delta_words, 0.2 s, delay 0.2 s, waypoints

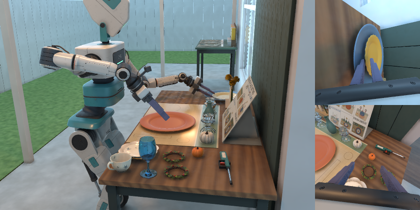R 13 463 1314, 62 77 15, 23 0 -97, 92. L 390 648 2238, 87 49 -9, 49 -87 -6, 19. Base. Camera 679, -1 31 95, 100 3 0

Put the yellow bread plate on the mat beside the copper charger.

R near 1 L right 26 up 3 near 2 tipnear 1 tipright 4 B500500500
